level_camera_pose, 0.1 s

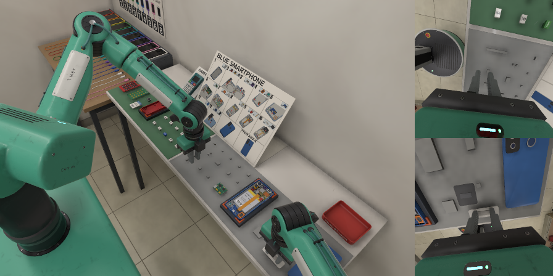R 200 811 322, -1 100 0, 62 1 -79, 27. L -42 774 656, -1 100 0, 79 1 62, 17. Base. Camera 839, 1 71 70, 100 -1 0
R550703331499600500562501421027 L490693414499600500579501562017 B500500500

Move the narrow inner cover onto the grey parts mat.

R550705331499600500562500421023 L489693414
